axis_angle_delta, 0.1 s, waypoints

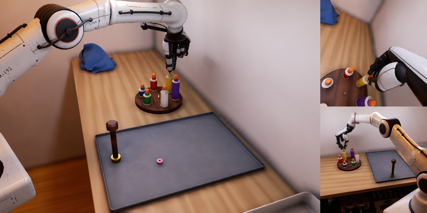R 880 70 150, -2 -1 -100, 80 60 -2, 4, tips 21 54 176, 34 80 178, 9 78 178, -14 61 79, -31 59 72. Base. Camera 112 -676 603, 58 62 -53, 73 -68 1

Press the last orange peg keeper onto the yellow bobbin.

position: 0.0 0.0 -0.1; rotation: 0.42 -0.35 0.84 0.7; gripper: 0.0; thumb: 0.2 1.4 -0.5; index: -0.2 -0.8 -0.3; middle: -0.1 -0.6 -0.3; ring: 0.0 0.0 0.0; little: 0.1 0.0 0.0
base: 0.0 0.0 0.0
